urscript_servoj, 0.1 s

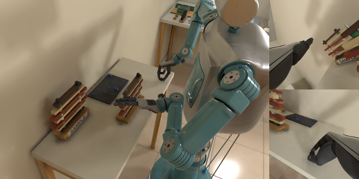R joints 58 90 -129 127 -55 -35 163, 242 -318 28, 13 48 -87, 97 -26 0, 3, tips 15 33 124, 16 59 125, 6 43 68. L joints 43 33 -95 126 -46 -115 95, 407 159 161, 69 23 -68, -63 -26 -73, 30, tips 55 -104 75, 27 -143 97, 4 -153 102. Torso joints 418. Camera 353 841 892, 4 -76 -65, -99 -10 6
servoj([1.0101, 1.5663, -2.2525, 2.2153, -0.9579, -0.6168, 2.8376]) # right
rq_move(246) # right
set_thumb([0.015, 0.033, 0.124]) # right
set_index([0.016, 0.059, 0.125]) # right
set_middle([0.006, 0.043, 0.068]) # right
servoj([0.7541, 0.5747, -1.6647, 2.2045, -0.8071, -2.0127, 1.6596]) # left
rq_move(176) # left
set_thumb([0.055, -0.104, 0.075]) # left
set_index([0.027, -0.143, 0.097]) # left
set_middle([0.004, -0.153, 0.102]) # left
set_torso([0.418])

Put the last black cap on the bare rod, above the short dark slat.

servoj([1.0471, 1.6215, -2.1878, 2.2969, -0.7814, -0.5644, 2.6708]) # right
rq_move(255) # right
set_thumb([0.017, 0.050, 0.118]) # right
set_index([0.019, 0.042, 0.118]) # right
set_middle([0.006, 0.043, 0.065]) # right
servoj([0.7543, 0.5748, -1.6644, 2.2039, -0.8062, -2.0120, 1.6596]) # left
rq_move(177) # left
set_thumb([0.056, -0.103, 0.075]) # left
set_middle([0.004, -0.154, 0.102]) # left
